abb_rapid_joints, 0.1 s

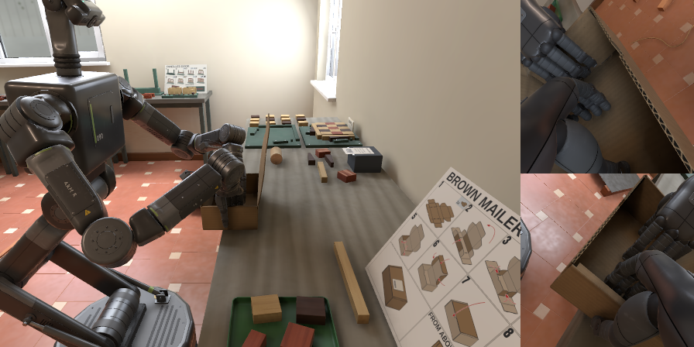R joints 43 27 -38 98 72 -91 -50, 436 -101 807, 1 -7 -100, -10 99 -7, 26, tips 15 27 124, 21 68 125, 4 68 124, -12 67 122, -28 67 109. L joints 42 24 -41 99 67 -81 -45, 443 45 797, 7 -1 -100, 0 100 -1, 68, tips 14 -5 124, 20 -88 125, 4 -89 125, -13 -89 122, -27 -89 109. Torso joints 253. Base. Camera 556 -932 1304, -2 92 -39, 100 1 -2
T_ROB_R: MoveAbsJ [43.4,27.3,-37.6,97.7,72.2,-91.5,-50.3], vmax, fine, tool0;
T_ROB_R: g_MoveTo 25.8;
T_ROB_R: Set_thumb [15.2,27.2,123.7];
T_ROB_R: Set_index [21.0,68.0,124.7];
T_ROB_R: Set_middle [4.2,68.0,124.2];
T_ROB_R: Set_ring [-12.3,66.9,121.7];
T_ROB_R: Set_little [-28.0,67.4,109.0];
T_ROB_L: MoveAbsJ [41.8,23.8,-41.0,98.8,66.9,-81.2,-44.5], vmax, fine, tool0;
T_ROB_L: g_MoveTo 68.0;
T_ROB_L: Set_thumb [14.2,-5.3,124.0];
T_ROB_L: Set_index [20.4,-87.8,125.2];
T_ROB_L: Set_middle [4.3,-88.8,125.4];
T_ROB_L: Set_ring [-12.9,-89.5,121.9];
T_ROB_L: Set_little [-26.9,-89.1,109.1];
Set_torso [252.7];
Set_base [0.0,0.0,0.0];

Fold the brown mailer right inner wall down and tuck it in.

T_ROB_R: MoveAbsJ [43.9,27.2,-38.6,97.0,71.9,-92.6,-51.3], vmax, fine, tool0;
T_ROB_R: g_MoveTo 11.7;
T_ROB_R: Set_thumb [14.2,30.2,122.7];
T_ROB_R: Set_index [21.1,66.6,124.5];
T_ROB_R: Set_middle [4.2,68.2,124.0];
T_ROB_R: Set_ring [-12.3,65.9,121.7];
T_ROB_R: Set_little [-27.8,68.0,108.9];
T_ROB_L: MoveAbsJ [41.3,23.8,-41.4,98.2,66.4,-80.8,-45.0], vmax, fine, tool0;
T_ROB_L: g_MoveTo 67.5;
T_ROB_L: Set_thumb [15.2,-6.0,124.2];
T_ROB_L: Set_index [21.5,-87.7,125.6];
T_ROB_L: Set_middle [4.3,-89.0,125.5];
T_ROB_L: Set_ring [-12.9,-89.6,121.9];
T_ROB_L: Set_little [-27.4,-90.9,108.5];
Set_base [0.1,0.0,0.0];
